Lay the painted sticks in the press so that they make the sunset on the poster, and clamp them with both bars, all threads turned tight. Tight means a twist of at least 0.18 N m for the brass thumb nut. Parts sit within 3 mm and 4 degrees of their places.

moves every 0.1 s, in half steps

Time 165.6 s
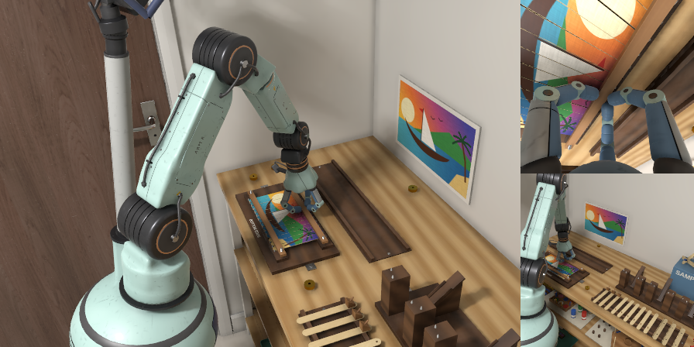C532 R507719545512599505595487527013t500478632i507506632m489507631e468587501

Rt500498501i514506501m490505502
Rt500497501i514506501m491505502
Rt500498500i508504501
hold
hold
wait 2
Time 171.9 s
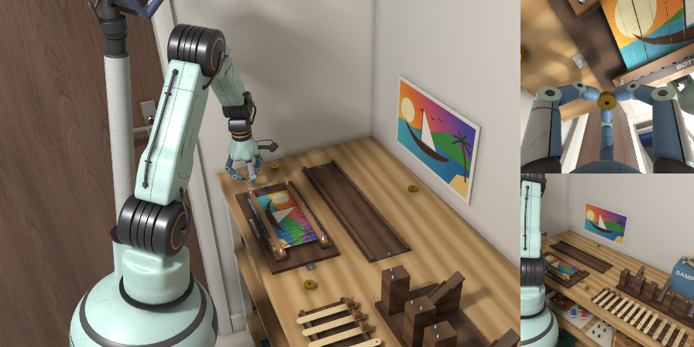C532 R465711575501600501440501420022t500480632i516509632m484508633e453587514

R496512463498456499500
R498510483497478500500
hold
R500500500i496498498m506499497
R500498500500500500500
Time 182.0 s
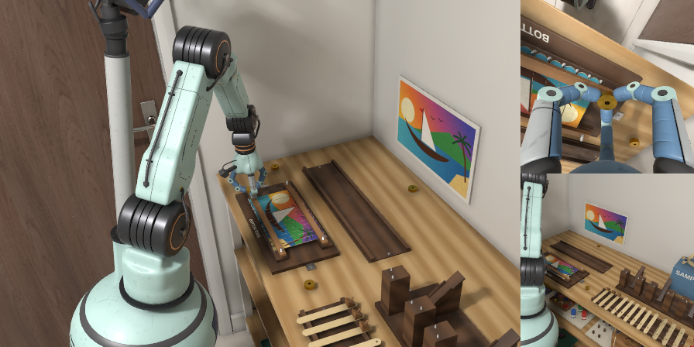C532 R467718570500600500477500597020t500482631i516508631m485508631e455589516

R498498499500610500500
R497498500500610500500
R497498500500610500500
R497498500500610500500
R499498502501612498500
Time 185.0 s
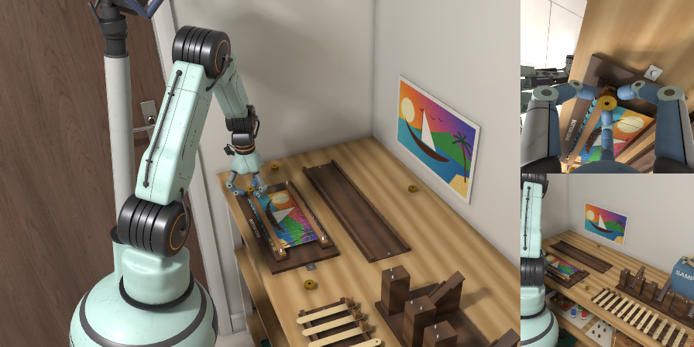C532 R467718570500600501596499528033t500475633i521512632m479512632e455589516

R500500500500390500500
R500500500500388500500
R500500500500390500500
R500500500500390500500
R500500500500390500500
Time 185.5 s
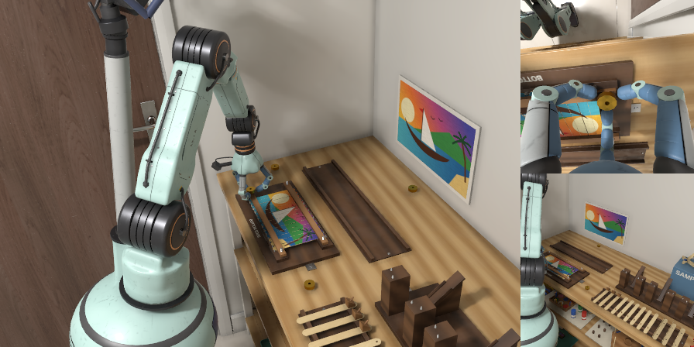C532 R467718570500600501523499597033t500475633i521512632m479512632e455589516

R500500500500390500500
R500500500498388499500
R500500500498388499500
R500500500500390500500
R500500500500388500500
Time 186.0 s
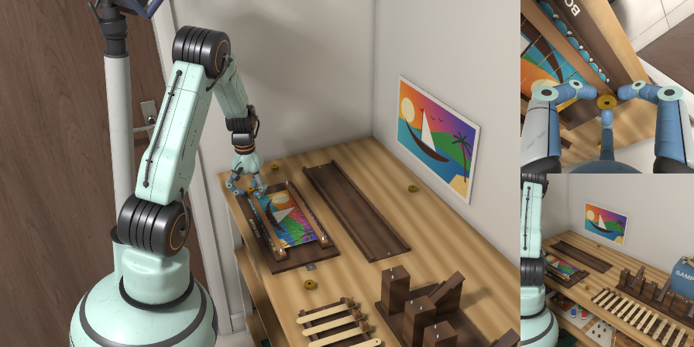C532 R467718570500600500428500569033t500475633i521512632m479512632e455589516

R500500500500390500500
R500500500500388500500
R500500500500388500500
R500500500500390500500
R500500500500392500500
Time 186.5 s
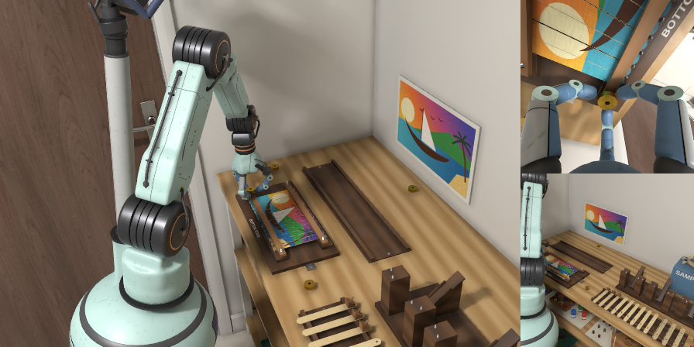C532 R467718570500600500402500482033t500475633i521512632m479512632e455589516

R500500500500390500500t500505500i496498500m504498500
R500500500500390500500
R498500499500396500500t500505500
R498500499500434500500t500504500i496498500m504498500
Rt500503500i496497500m499500500
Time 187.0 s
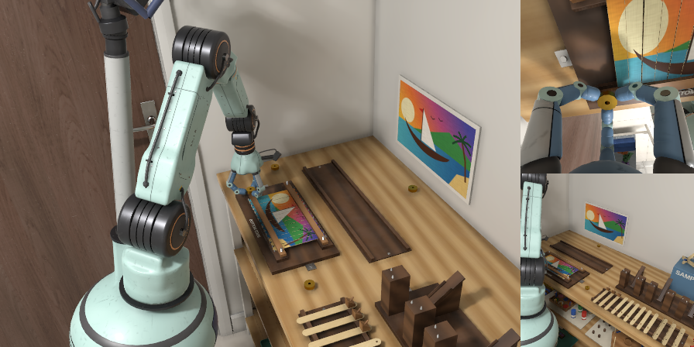C532 R467718570500600500463500407024t500480633i517511632m483510632e455589516

Rt500502498i496497498m504498498
R500500500500500500500t500506495i491494493m509495493
Rt500509493i487491489m514492490
Ri488492491m512493492
Rt500505497i493494495m507496496
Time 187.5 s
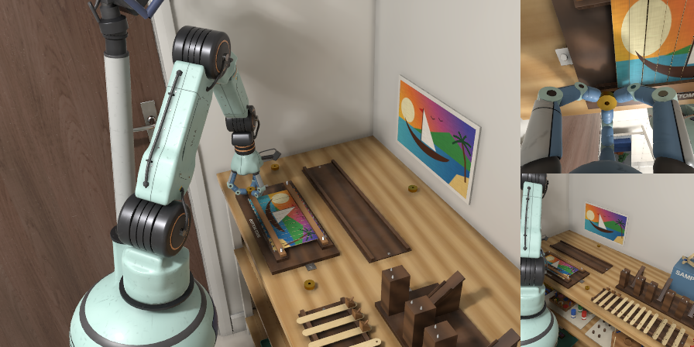C532 R467719570500600500464500407021t500481632i515510631m485509631e455589516

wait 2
R500496503
hold
Rt500506496i492493494m508495495
Rt500507496i491492493m509494494
Rt500508495i489492492m510493493
R502496501501524498500i489491491m511493492
R502496501501570498500
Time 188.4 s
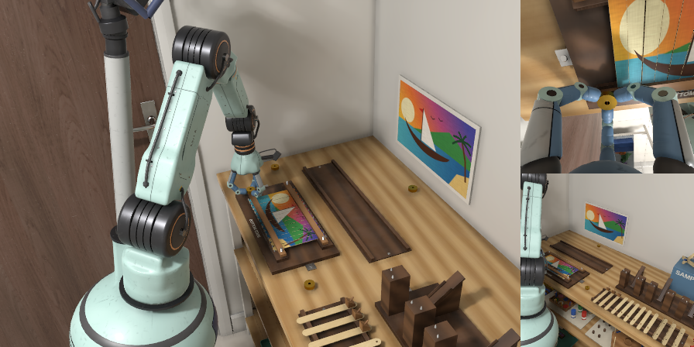C532 R467718570501600500458501409020t500482632i516509632m485509631e455589516

R500498503500600500500
R500498503500610500500
R502496501500614500500
R502496501500612500500i488493491m509492493
R500498500500612500500
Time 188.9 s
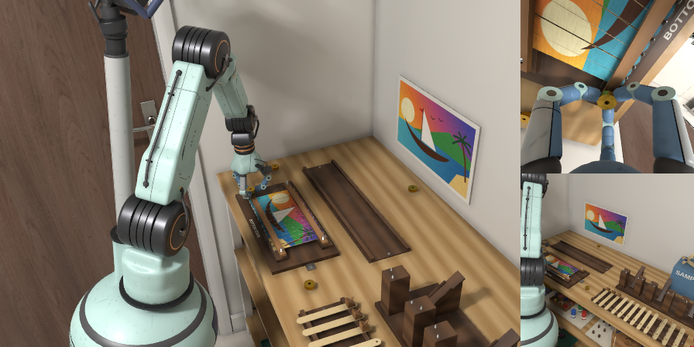C532 R467719570501600500401501487020t500481632i516509632m486509631e455589516

R500498500500612500500
R501496498500610500500
R501496498500610500500
R500498500500610500500
R500498500502612501500
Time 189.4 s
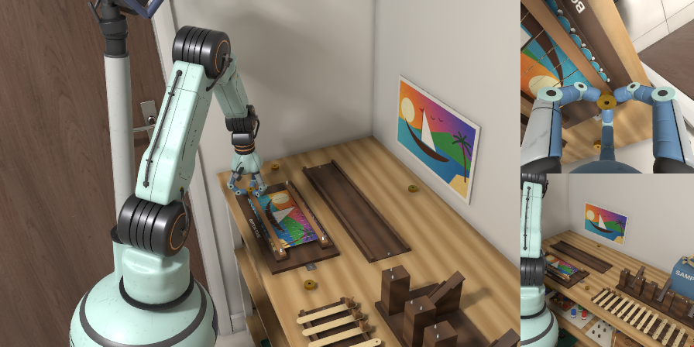C532 R467719571501600500439500579020t500481632i516509631m486509631e455589516

R498498499502612501500
R498498499500612500500
R498498499500610500500t500509494i489493492m509492493
R498498499500612500500
R498498499500610500500
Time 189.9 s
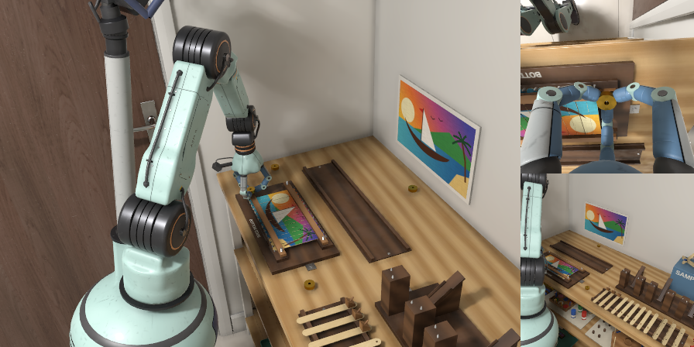C532 R467719570500600500539499592020t500481632i515509631m485509631e455589516

R498498499500610500500
R498496499500610500500
R497498500500612500500
R497498500500610500500
R497496500500612500500
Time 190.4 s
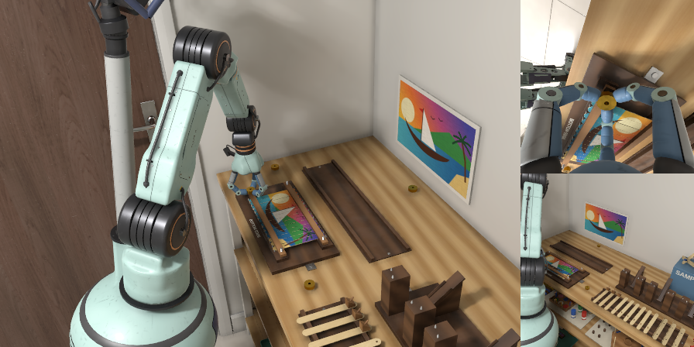C532 R467719570500600500599500513020t500481632i515509631m485509631e455589516

R497498500501612498500
R497498500501610498500
R496496502500610500500
R497498503500610500500
R499498502501610498500t500504497i494495496m505495496
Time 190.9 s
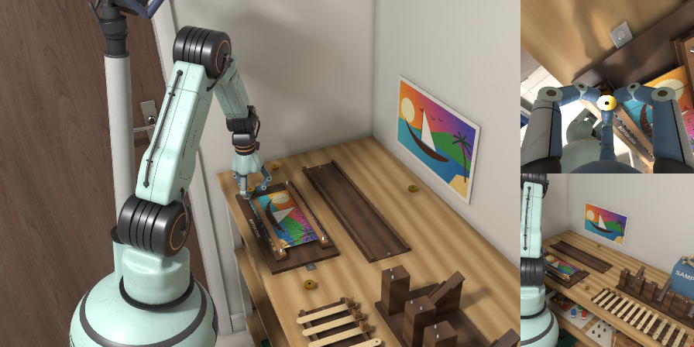C532 R467719570500600500560500420020t500482631i515509631m485509631e455589516

R499498502501610498500t500499500i499500500m501500500
R497498503500586500500t500498500i502501500m498501500
R499498504500542500500t500496500i503502500m496502500
Rt500496500i503502499
R500500500t500497500
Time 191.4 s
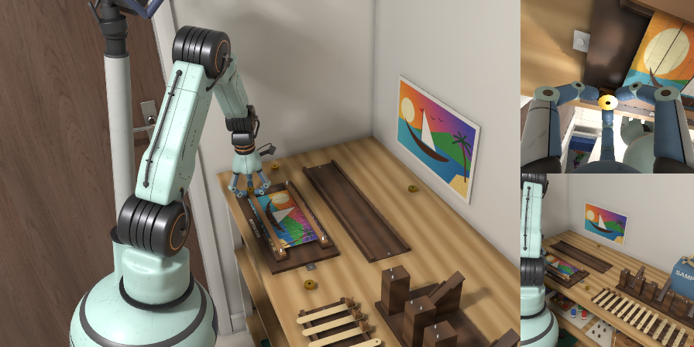C532 R467718570500600501504501400028t500477632i519511632m482511632e455589516

hold
R501488498500498500500t500495500i505503500m495503500
R500470497500496500500t500495501i505502501m495503501
R506460484500474500500i504502501m495503501
R516466459500442500500i502501501
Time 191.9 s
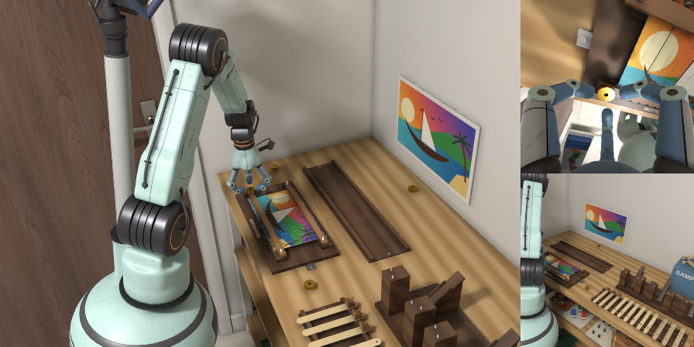C532 R467713569501600501513501401039t500472632i524514632m477514632e454586512

R523478441499416502500
R525490435499404502500
R525498435496402502500
R527500432496402502500
R527500432497402503500
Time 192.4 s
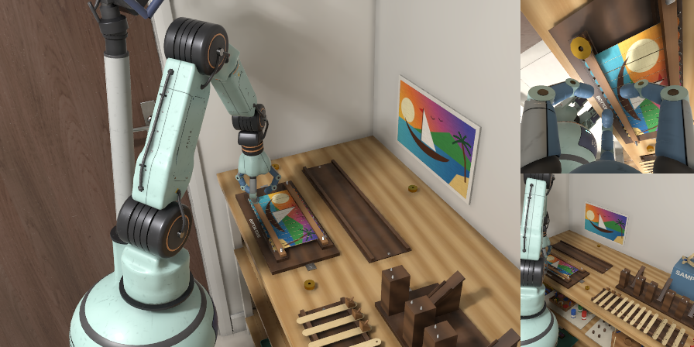C532 R474710552500600499584500445041t500471633i524514632m476514632e455580501

R526500433496400505500
R526500433496400505500
R526500433498402506500
R526500433499400504500
R526500433499400504500
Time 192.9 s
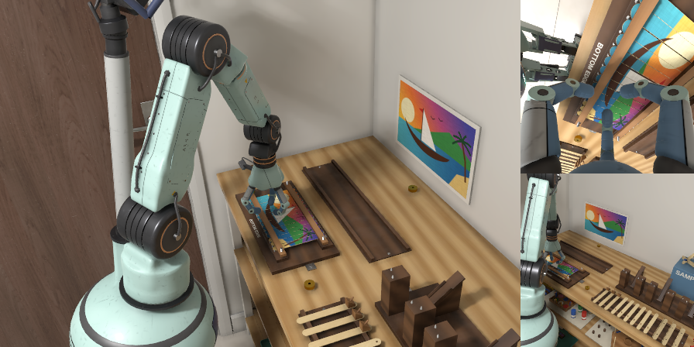C532 R481710533498600496594503535041t500471633i524514632m476514632e456577492

R526500433498400506500
R526500433496400507500
R526500433498402509500
R525500435498402509500
R526500433501400508500
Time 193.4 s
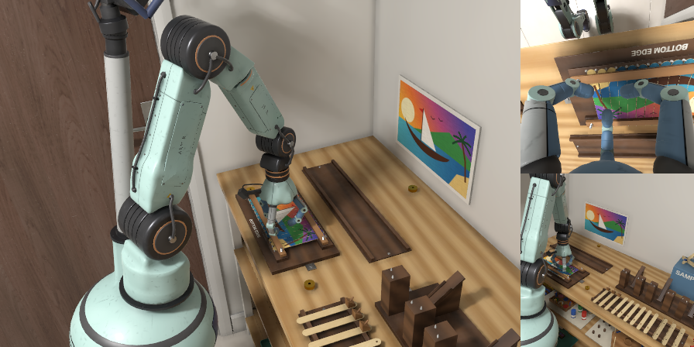C532 R488710514496600492527508596041t500471633i524514633m476514632e457576485

R526500433501402508500
R526500433500402510500
R525500435500402510500
R525500435500402510500
R526500433501402511500
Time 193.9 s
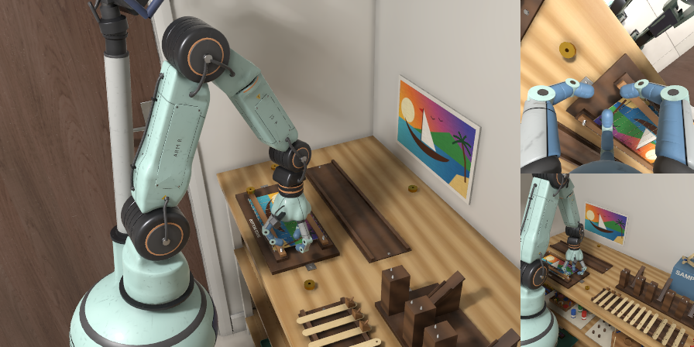C532 R494710497495599490446506584041t500471633i524514633m476514632e458575479

R526500433501402511500
R525500435501402511500
R525510438504408511500
R523528444504416511500
R516544459502436507500
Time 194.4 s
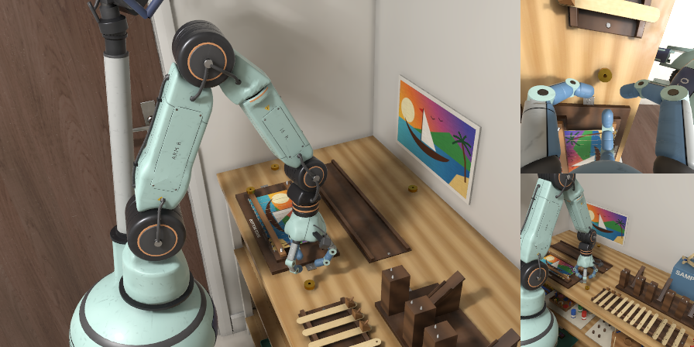C532 R502713478494599488400494503041t500471633i524514633m475514632e463576475

R508548481500470503500
R501536496500492500500
R500516500
hold
hold
